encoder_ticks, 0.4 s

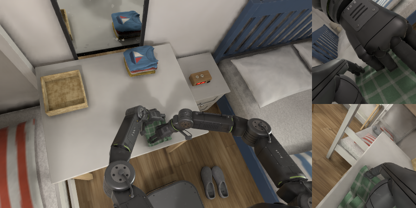R joints 63 20 -86 80 87 -52 -37, 486 40 814, -1 -4 -100, -1 100 -4, 81, tips 13 -11 103, 19 89 104, 5 96 103, -9 34 55, -18 32 50. L joints 76 20 -105 55 -47 48 104, 575 44 812, -1 -5 -100, -1 100 -5, 81, tips 13 15 101, 20 -89 104, 5 -93 105, -8 -34 55, -18 -33 50. Torso joints 723. Base. Camera 339 274 1748, 32 -27 -91, -35 -93 15
2770,2275,1074,2962,3038,1454,1622,81,13,-11,103,19,89,104,5,96,103,-9,34,55,-18,32,50,2910,2273,853,2677,1515,2600,3226,81,13,15,101,20,-89,104,5,-93,105,-8,-34,55,-18,-33,50,723,0,0,2048

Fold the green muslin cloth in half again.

2763,2285,1079,2959,3049,1452,1603,81,13,-11,103,20,88,105,5,83,106,-9,34,55,-17,33,49,2904,2257,854,2659,1517,2601,3224,77,12,8,104,20,-88,105,6,-90,105,-8,-34,56,-17,-33,49,722,0,0,2048
